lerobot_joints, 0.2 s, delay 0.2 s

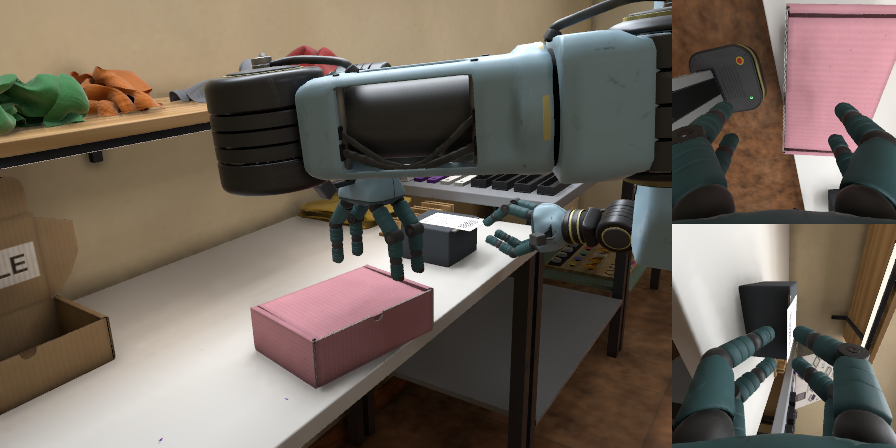R joints -42 19 14 123 3 -4 21, 436 -352 77, 98 -3 -18, 18 0 98, 17, tips 19 -16 131, 19 16 131, -19 16 131, -19 -16 131. L joints 86 25 -88 99 88 -92 -118, 435 46 148, -5 1 -100, 98 -19 -5, 97, tips 19 57 131, 19 -57 131, -19 -57 131, -19 57 131. Torso joints 696. Base. Camera 7 653 428, 60 -74 -30, -79 -62 -5
{"right_j1.pos": -42.1, "right_j2.pos": 19.4, "right_j3.pos": 13.6, "right_j4.pos": 123.4, "right_j5.pos": 2.5, "right_j6.pos": -3.9, "right_j7.pos": 21.0, "right_grip.pos": 15, "right_thumb_x.pos": 18.6, "right_thumb_y.pos": -16.4, "right_thumb_z.pos": 131.0, "right_index_x.pos": 18.6, "right_index_y.pos": 16.4, "right_index_z.pos": 131.1, "right_middle_x.pos": -18.6, "right_middle_y.pos": 15.8, "right_middle_z.pos": 131.2, "right_ring_x.pos": -18.6, "right_ring_y.pos": -16.0, "right_ring_z.pos": 131.1, "left_j1.pos": 85.7, "left_j2.pos": 25.3, "left_j3.pos": -87.9, "left_j4.pos": 98.9, "left_j5.pos": 88.5, "left_j6.pos": -92.2, "left_j7.pos": -117.5, "left_grip.pos": 87, "left_thumb_x.pos": 18.5, "left_thumb_y.pos": 56.7, "left_thumb_z.pos": 131.1, "left_index_x.pos": 18.6, "left_index_y.pos": -56.8, "left_index_z.pos": 131.2, "left_middle_x.pos": -18.6, "left_middle_y.pos": -57.3, "left_middle_z.pos": 131.1, "left_ring_x.pos": -18.6, "left_ring_y.pos": 56.6, "left_ring_z.pos": 130.8, "t1.pos": 696.4, "forward.pos": 0.0, "left.pos": 0.0, "turn_left.pos": 0.0}

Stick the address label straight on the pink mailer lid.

{"right_j1.pos": -39.4, "right_j2.pos": 20.3, "right_j3.pos": 12.9, "right_j4.pos": 121.9, "right_j5.pos": 2.8, "right_j6.pos": -5.2, "right_j7.pos": 21.2, "right_grip.pos": 14, "right_thumb_x.pos": 18.6, "right_thumb_y.pos": -16.5, "right_thumb_z.pos": 131.1, "right_index_x.pos": 18.6, "right_index_y.pos": 16.2, "right_index_z.pos": 131.2, "right_middle_x.pos": -18.6, "right_middle_y.pos": 16.4, "right_middle_z.pos": 131.3, "right_ring_x.pos": -18.6, "right_ring_y.pos": -15.9, "right_ring_z.pos": 131.1, "left_j1.pos": 85.7, "left_j2.pos": 26.5, "left_j3.pos": -87.7, "left_j4.pos": 97.3, "left_j5.pos": 88.3, "left_j6.pos": -92.1, "left_j7.pos": -114.5, "left_grip.pos": 87, "left_thumb_x.pos": 18.5, "left_thumb_y.pos": 56.4, "left_thumb_z.pos": 131.2, "left_index_x.pos": 18.6, "left_index_y.pos": -56.0, "left_index_z.pos": 131.7, "left_middle_x.pos": -18.6, "left_middle_y.pos": -57.3, "left_middle_z.pos": 131.1, "left_ring_x.pos": -18.6, "left_ring_y.pos": 56.8, "left_ring_z.pos": 131.2, "t1.pos": 696.4, "forward.pos": 0.0, "left.pos": -0.1, "turn_left.pos": 0.0}
